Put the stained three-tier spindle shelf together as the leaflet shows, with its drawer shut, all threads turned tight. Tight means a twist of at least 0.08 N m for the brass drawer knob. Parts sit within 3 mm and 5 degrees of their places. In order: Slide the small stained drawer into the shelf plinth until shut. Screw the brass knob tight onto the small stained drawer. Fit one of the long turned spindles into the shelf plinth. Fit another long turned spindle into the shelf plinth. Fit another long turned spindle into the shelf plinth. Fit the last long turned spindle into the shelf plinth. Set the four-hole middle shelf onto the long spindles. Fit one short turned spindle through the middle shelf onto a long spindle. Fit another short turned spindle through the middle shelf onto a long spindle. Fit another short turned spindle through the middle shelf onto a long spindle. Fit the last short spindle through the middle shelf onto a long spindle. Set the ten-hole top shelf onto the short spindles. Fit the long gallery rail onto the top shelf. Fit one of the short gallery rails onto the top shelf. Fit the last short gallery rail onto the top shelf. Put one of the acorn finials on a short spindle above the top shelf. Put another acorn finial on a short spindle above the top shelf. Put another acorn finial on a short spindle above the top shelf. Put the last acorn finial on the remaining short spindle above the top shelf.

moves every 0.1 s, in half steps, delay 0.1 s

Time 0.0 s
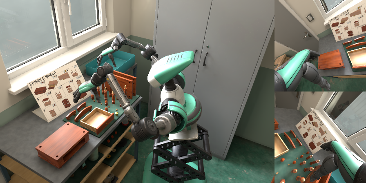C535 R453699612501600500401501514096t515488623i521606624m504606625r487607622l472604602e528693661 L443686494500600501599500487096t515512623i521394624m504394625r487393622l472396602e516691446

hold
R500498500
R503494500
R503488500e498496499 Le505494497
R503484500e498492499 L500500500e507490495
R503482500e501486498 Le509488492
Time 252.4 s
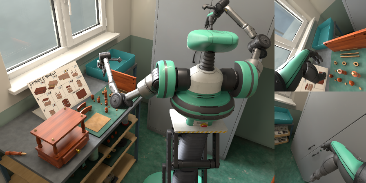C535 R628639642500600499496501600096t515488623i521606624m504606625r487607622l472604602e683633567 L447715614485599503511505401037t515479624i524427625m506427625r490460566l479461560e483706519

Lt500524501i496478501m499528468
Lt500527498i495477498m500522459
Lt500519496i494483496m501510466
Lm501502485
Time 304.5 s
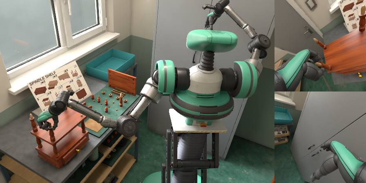C535 R628639643500600499496501600096t515488623i521606624m504606625r487607622l472604602e682633567 L402706459503600495597495475016t516464622i523432625m504436623r490460566l478461560e494699460

Lt500501500i500499500m500499500
L500496500t500501500i500498500m500498500
L500496500t500502500i500498500m500498500
L500496500t500503500i500497500m500497500
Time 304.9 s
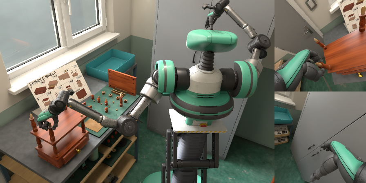C535 R628639643500600499496501600096t515488623i521606624m504606625r487607622l472604602e682633567 L402705459503600495597495475020t516466622i523430625m504434623r490460566l478461560e494699460

L501494498m500498500
L501488498t500506501m501498501
L500476500t499508501m501497501
L500456503t499508502m502497502
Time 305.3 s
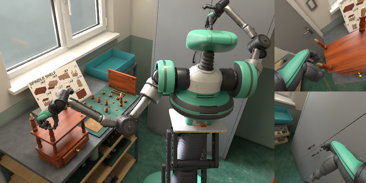C535 R628639643500600499496501600096t515488623i521606624m504606625r487607622l472604602e682633567 L402703459503600495597495475027t516471623i523428625m504431624r490460566l478461560e494698460

L501438506t499506501m501497501
L505434519500504503500i500500501m501498501
L510442536501510506500
L517462562501516508500
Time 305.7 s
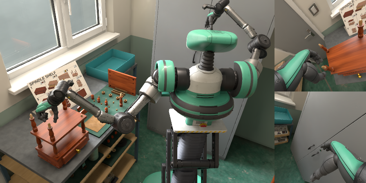C535 R628639643500600499496501600096t515488623i521606624m504606625r487607622l472604602e682633567 L403690463501600495596498472036t515478624i523427626m506428625r490460566l478461560e490693459

L524482586501520511500
L527498601503524512500
L529506608503528512500t500501501
L532510610504528511500
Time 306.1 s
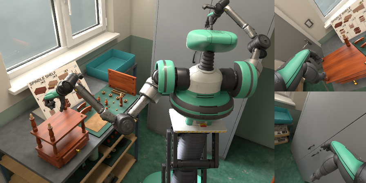C535 R628639643500600499496501600096t515488623i521606624m504606625r487607622l472604602e682633567 L408688482491600496590506457037t515479624i523428626m506427625r490460566l478461560e492699463

L536514608504526508500
L539520605502526507500
L541524602500526503500
L545526600498524499500
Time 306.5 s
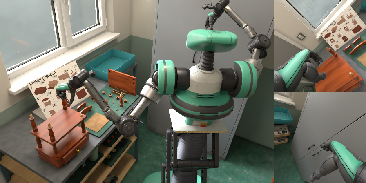C535 R628639643500600499496501600096t515488623i521606624m504606625r487607622l472604602e682633567 L416692504486599499580511441037t515479625i523428626m506427625r490460566l478461560e495706467

L549530598498522496500
L552536595497520495500
L554538592496520492500
L557538592495518491500
